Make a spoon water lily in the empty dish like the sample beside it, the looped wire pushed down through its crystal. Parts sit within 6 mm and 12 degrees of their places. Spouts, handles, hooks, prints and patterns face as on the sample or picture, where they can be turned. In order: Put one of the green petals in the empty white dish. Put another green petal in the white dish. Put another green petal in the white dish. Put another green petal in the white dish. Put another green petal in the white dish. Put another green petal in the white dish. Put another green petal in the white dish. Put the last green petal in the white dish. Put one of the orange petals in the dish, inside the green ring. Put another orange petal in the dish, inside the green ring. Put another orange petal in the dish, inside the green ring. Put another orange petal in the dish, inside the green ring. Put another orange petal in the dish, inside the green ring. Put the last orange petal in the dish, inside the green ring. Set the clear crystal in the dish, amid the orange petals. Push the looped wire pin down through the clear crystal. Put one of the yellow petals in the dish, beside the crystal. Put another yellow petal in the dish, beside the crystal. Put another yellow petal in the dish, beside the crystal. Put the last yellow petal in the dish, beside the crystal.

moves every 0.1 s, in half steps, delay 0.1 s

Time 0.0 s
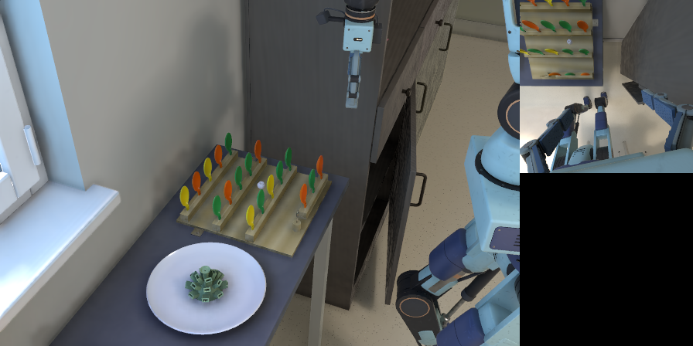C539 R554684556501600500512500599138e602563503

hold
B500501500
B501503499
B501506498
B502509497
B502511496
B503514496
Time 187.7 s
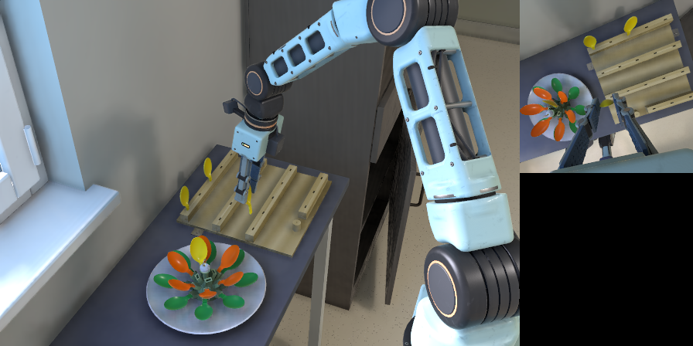C539 R493707494484599506550503587030e552584440

R495478481492536499500
R496486483493536498500
R494490479493536498500
R494494479493536498500
R495496481492536499500
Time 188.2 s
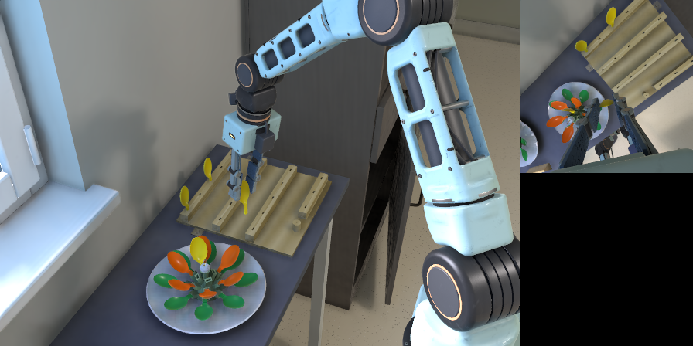C539 R492702489487599504574507567030e548580434

R495498481494536499500
R496500480494536499500
R495500478493536498500
R495500481493536498500
R495500481496534498500
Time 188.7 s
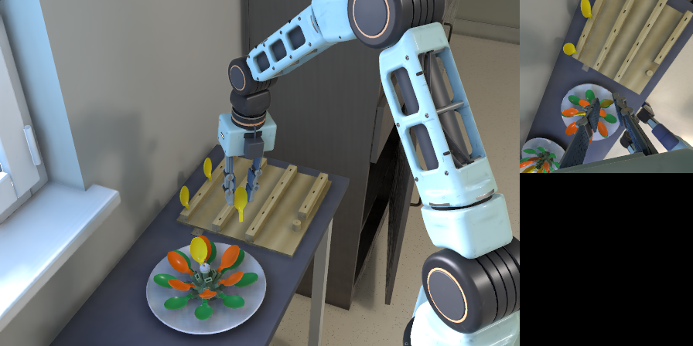C539 R491701483490599501594509533030e544578430

R496500480494536499500
R496500480494536499500
R496500480494536499500
R496500480496536498500
R495500481496536498500
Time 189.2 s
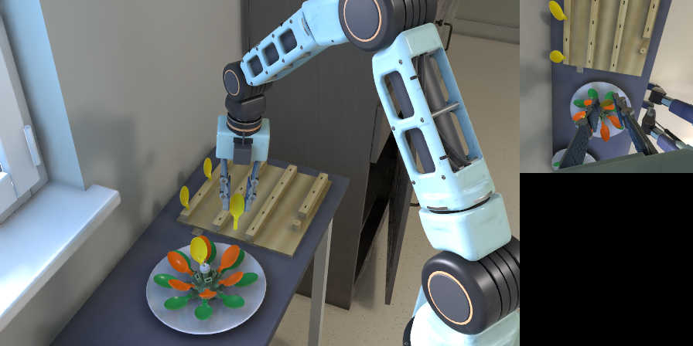C539 R490701477491600500600509499030e541577426

R495500481494536499500
R495500481494536499500
R495500478494536499500
R496500480496534498500
R495500481496536498500
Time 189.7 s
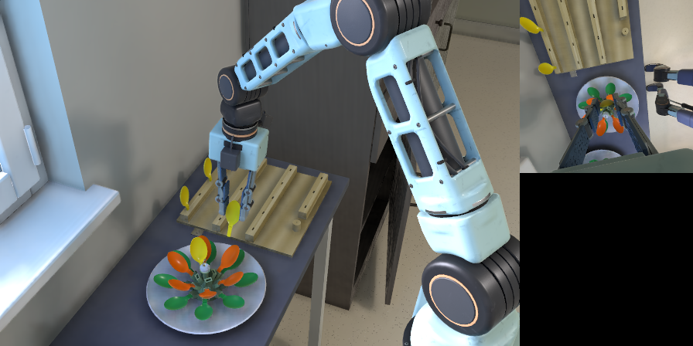C539 R488701472492600498593507464030e538576422

R495500481497536500500
R495500478496536501500
R496500480494536499500
R495502481494536499500
R495504481494536499500e496496493
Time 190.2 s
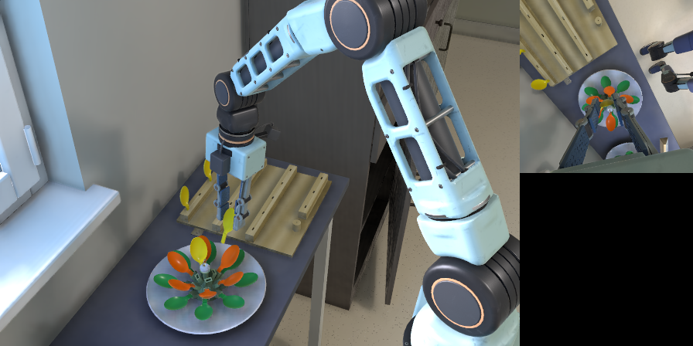C539 R487701466492600497575504434030e536575417

R495506481496536501500e498498494
R496512480496536501500e494500492
R495520481494534499500e490504498
R496530483494530502500e488508504
R497540487495522504500e489512514
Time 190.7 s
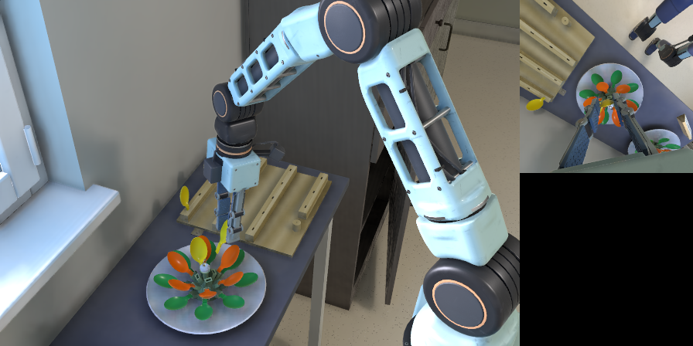C539 R486705461491599495549500413030e534575416

R499542493495514504500e491516520
R499530498
R500514500
hold
hold
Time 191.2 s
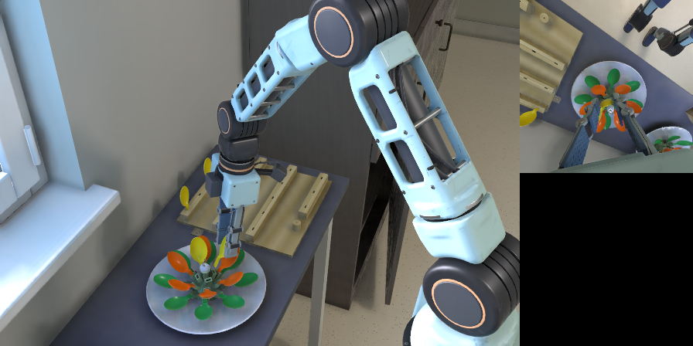C539 R486713460488599493541499409030e532578419

hold
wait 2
R496506498500500497500
R493510498503500495500
R493512498
R496510498
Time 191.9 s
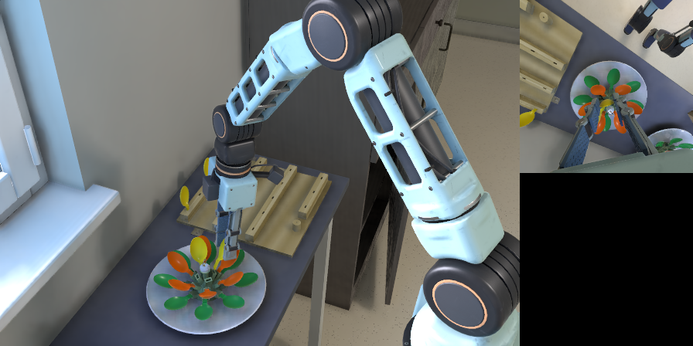C539 R485714459491599495541499409030e530579418

R497508500
R496508498
R496510498
R496514498
R495514497
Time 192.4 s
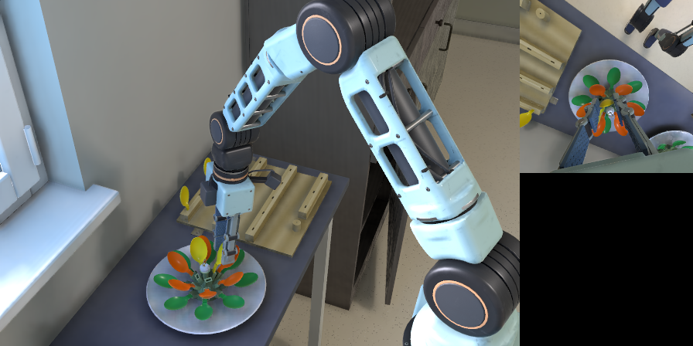C539 R484717459491599495541499409030e528580419

R495512497
hold
hold
R500502500499500498510
hold
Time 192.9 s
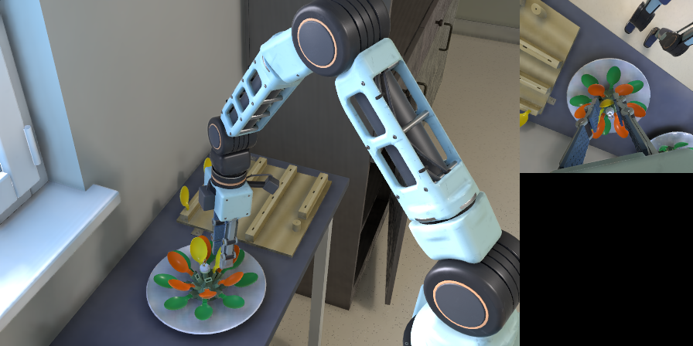C539 R483719458491599495541499409030e527581420

R500502500500500500500
hold
hold
hold
R500480500502500499500
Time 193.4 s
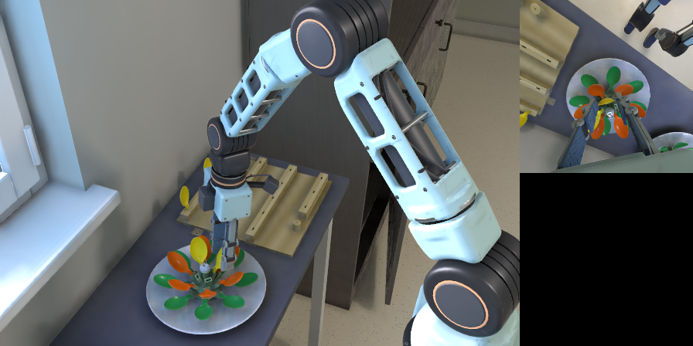C539 R483719458491599495541499409040e526582420

R499460506503502497500
R499452527503508497500
R495456553503516500500
R492468579503524503500
R492484594504530505500
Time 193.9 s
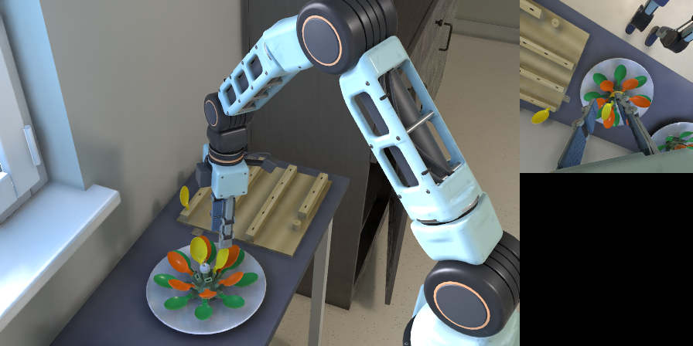C539 R482709467491600498533501406040e528579417

R490496601504530507500
R491498603502530509500
R491498603502532512500
R491500603503532513500
R491500603503532513500
